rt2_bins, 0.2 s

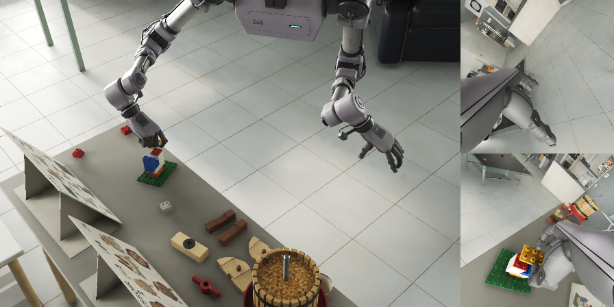R 362 -361 124, 0 -2 -100, 25 97 -2, 15, tips 15 26 108, 23 67 109, 5 45 64, -12 42 58, -28 39 52. L 203 378 111, -18 7 -98, -23 -97 -3, 96, tips 15 12 123, 26 -105 124, 5 -106 125, -16 -106 122, -40 -102 103. Base. Camera 1498 397 1212, -70 -29 -65, -34 94 -5

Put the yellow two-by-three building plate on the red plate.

0 120 127 118 128 129 130 255 128 128 128 128 128 128 128 128 128 128 128 128 128 128 128 128 128 128 128 128 128 0 128 128 128 128 128 128 128 128 128 128 128 128 128 128 128 128 128 128
